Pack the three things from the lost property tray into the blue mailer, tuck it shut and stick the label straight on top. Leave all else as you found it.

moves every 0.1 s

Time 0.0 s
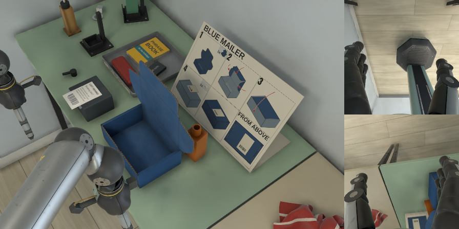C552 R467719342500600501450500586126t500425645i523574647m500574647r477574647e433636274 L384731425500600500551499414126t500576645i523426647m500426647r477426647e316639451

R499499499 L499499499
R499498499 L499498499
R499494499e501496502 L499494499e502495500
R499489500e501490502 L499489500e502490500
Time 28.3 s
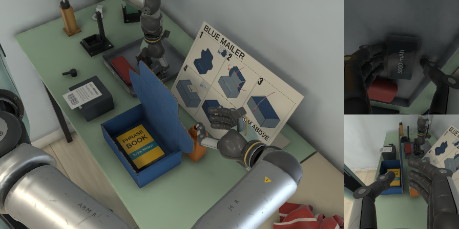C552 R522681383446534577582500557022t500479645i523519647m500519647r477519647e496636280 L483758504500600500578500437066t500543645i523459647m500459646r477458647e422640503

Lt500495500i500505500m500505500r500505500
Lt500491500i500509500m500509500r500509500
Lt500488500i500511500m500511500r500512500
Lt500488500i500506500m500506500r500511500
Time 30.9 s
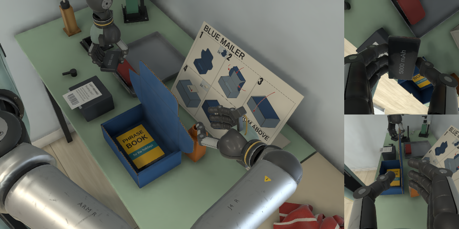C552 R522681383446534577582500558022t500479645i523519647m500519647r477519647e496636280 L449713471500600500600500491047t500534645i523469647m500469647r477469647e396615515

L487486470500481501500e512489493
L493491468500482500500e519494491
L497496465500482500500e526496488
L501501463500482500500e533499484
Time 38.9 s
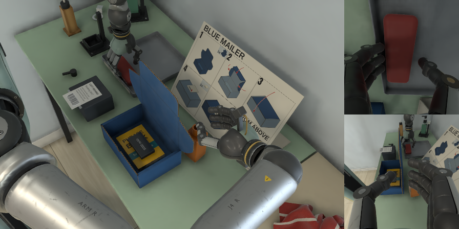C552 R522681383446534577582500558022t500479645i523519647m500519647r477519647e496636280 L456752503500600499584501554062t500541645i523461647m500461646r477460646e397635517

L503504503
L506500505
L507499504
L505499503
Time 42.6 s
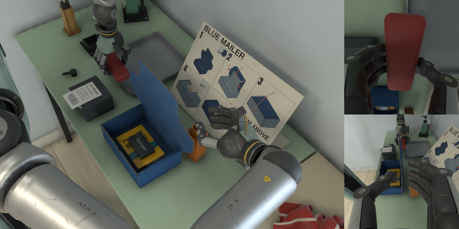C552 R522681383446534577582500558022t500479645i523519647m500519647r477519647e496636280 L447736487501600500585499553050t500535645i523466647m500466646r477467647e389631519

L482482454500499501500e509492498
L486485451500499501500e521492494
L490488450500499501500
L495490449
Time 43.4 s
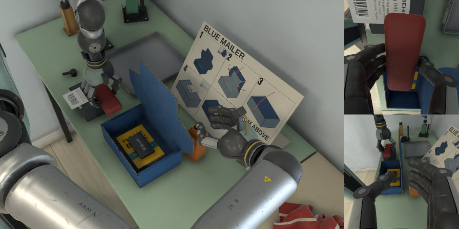C552 R522681383446534577582500558022t500479645i523519647m500519647r477519647e496636280 L447729443500600500583500555050t500535645i523466647m500467646r477467647e418628506

L520501452500499500500e548493460
L523501454e541503461
L526500456499499500500e535506460
L528499457e531504459
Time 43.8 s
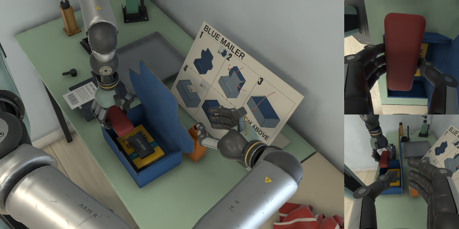C552 R523681383446534577582500558022t500479645i523519647m500519647r477519647e496636280 L458729422500600500583500556050t500535645i523466647m500467646r477467647e437627489

L531498458500499499500e529501457
L531497462500499499500
L519498478
L505499493
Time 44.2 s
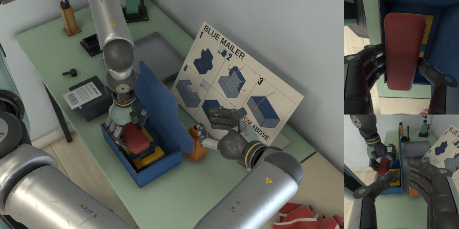C552 R523681383446534577582500558022t500479645i523519647m500519647r477519647e496636280 L468729409499600500582500557050t500535645i523466647m500467646r477467647e447627473

hold
hold
hold
hold
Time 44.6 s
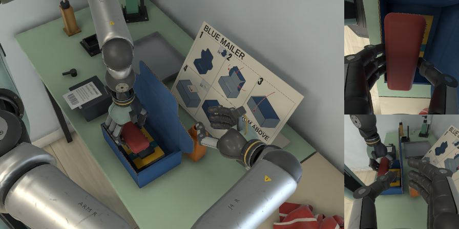C552 R522681383446534577582500558022t500479645i523519647m500519647r477519647e496636280 L468729409500600500582500557050t500535645i523466647m500467646r477467647e447627473

L508506504
L515514508
L515519509
L512521507500499499500
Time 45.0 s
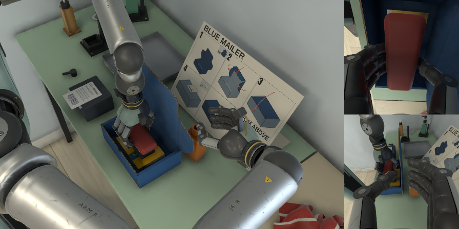C552 R523681383446534577582500557022t500479645i523519647m500519647r477519647e496636280 L474735412500600500582500557050t500535645i523466647m500467646r477467647e447631473

L507524504
L500527501
L498523499
L498516500
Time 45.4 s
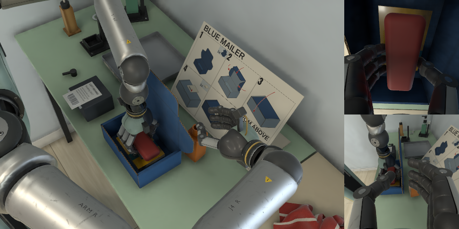C552 R522681383446534577582500558022t500479645i523519647m500519647r477519647e496636280 L475746412500600500581500558050t500535645i523466647m500467646r477467647e448638471

L499512501
L499509501t500487497i500507499m500507499r500507499
L499505501t500496500i500502500m500502500r500502500
Lt500501500i500499500m500499500r500499500
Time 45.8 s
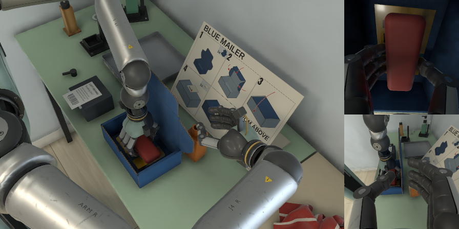C552 R522681383446534577582500558022t500479645i523519647m500519647r477519647e496636280 L475750413500600500581500558052t500536645i523466647m500466646r477466647e448641471

L498499500
Li500499500m500499500r500499500
Lt500501500i500499500m500499500r500499500
Lt500502500i500497500m500497500r500497500
Lt500507500i500494500m500494500r500494500
Lt500508500i500493500m500493500r500493500
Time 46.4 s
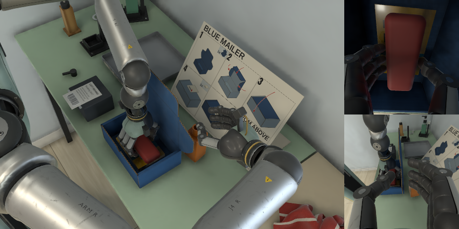C552 R522681383446534577582500558022t500479645i523519647m500519647r477519647e496636280 L475749413500600500581500558058t500539645i523463647m500463646r477463647e447641471

Lt500505500i500495500
hold
hold
hold
hold
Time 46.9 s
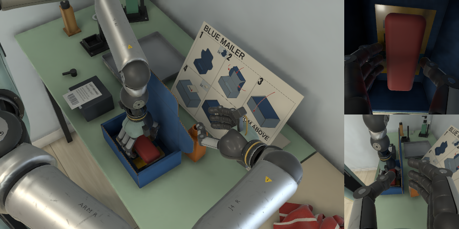C552 R522681383446534577582500558022t500479645i523519647m500519647r477519647e496636280 L475749413500600500581500558068t500544645i523458647m500458646r477458647e447641471

R488507513 L499483500t500497500i500504500m500504500r500504500
R479515526 L497467501t500493500i500507500m500507500r500507500e500476504
R475517531 L488462507498500499500t500490500i500510500m500510500r500510500e493473518
R477516529 L478463512495500497500t500488500i500511500m500511500r500511500
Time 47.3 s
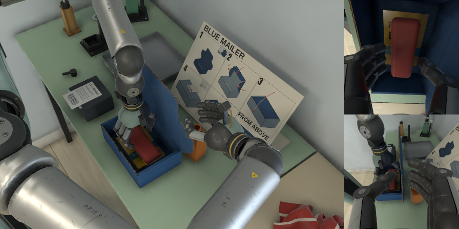C552 R515688393446534577582500558022t500479645i523519647m500519647r477519647e497640281 L472737414502600498581500558055t500537645i523465647m500465647r477465647e446633475

R485509518 L470464521490500494500t500488500i500512500m500512500r500512500
R493502507 L468463527487500492500t500488500i500512500m500512500r500512500
L470462531486500491500t500497500i500501500m500501500r500501500
L475461533486500491500t500493498i500503499m500503499r500503499
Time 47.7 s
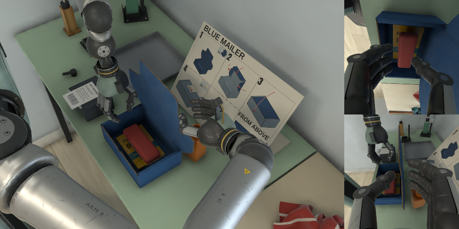C552 R512689396446534577582500558022t500479645i523519647m500519647r477519647e498642282 L460720426515597480581499558035t500527645i523475647m500474647r477475647e425626500

L481462535485500491500t500498500i500502500m500501500r500502500
L487463538485500491500t500494500i500505500m500505500r500505500
L492466541485501490500i500504500
L497472544485501490500t500498500i500501500m500501500r500501500
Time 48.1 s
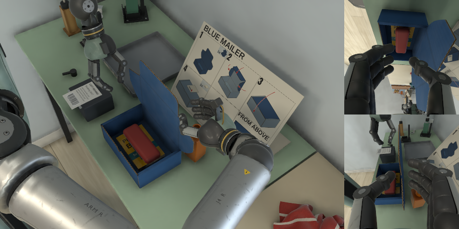C552 R512689396446534577582500557022t500479645i523519647m500519647r477519647e498642282 L456705443529587460582499558026t500522645i523479647m500478646r477479647e386626519

L503483545484500490500t500492497i500504499m500504499r500504499
L508495544485500491500t500499500i500501500m500501500r500501500
L513509542488500492500t500497499i500501500r500501500e470511500
L515518536491499493500t500502501m500500501e488509499
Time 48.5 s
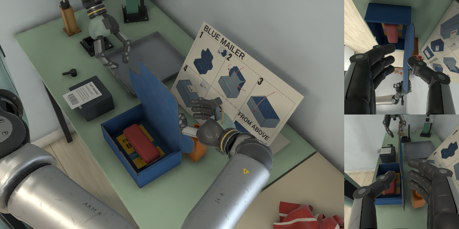C552 R512689396446534577582500557022t500479645i523519647m500519647r477519647e498642282 L460705462539573444582500558022t500520644i523480646m500479646r477480646e361632521

L510515522495499496500
Lm500501500
hold
hold
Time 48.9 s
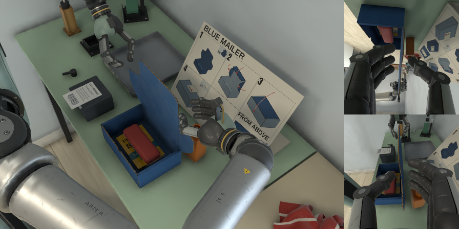C552 R512689396446534577582500558022t500479645i523519647m500519647r477519647e498642282 L462707465541571442581500558023t500521645i523480646m500480647r477480646e360633521

hold
Lt500501500
R500500500
R500500500 L500499499
